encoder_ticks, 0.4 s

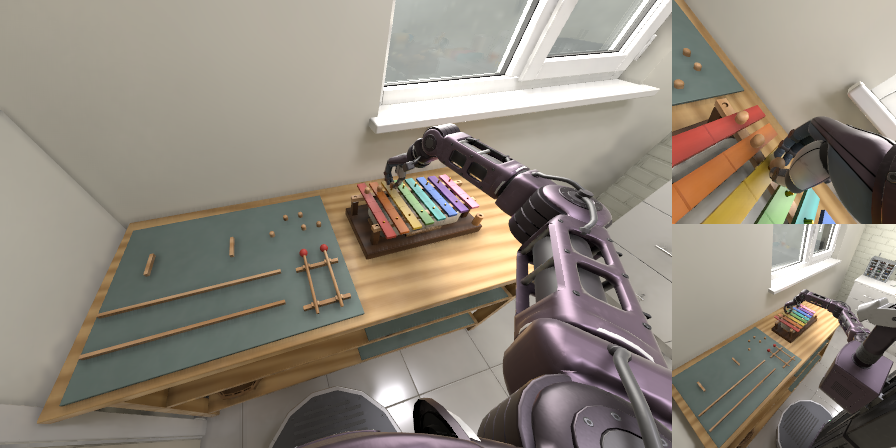R joints 80 52 -78 67 85 -54 -5, 629 -314 134, 0 0 -100, 95 31 0, 10, tips 13 29 104, 20 52 105, 5 51 105, -8 35 48, -18 35 44. Torso joints 611. Base. Head -13 47. Camera 129 -21 552, 66 -15 -73, -22 -97 0
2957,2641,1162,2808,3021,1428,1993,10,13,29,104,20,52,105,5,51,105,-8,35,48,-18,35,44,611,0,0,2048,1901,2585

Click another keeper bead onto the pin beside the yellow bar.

2950,2639,1164,2802,3024,1434,1987,0,13,33,102,20,50,104,5,48,104,-8,35,49,-18,34,44,611,0,0,2048,1902,2585
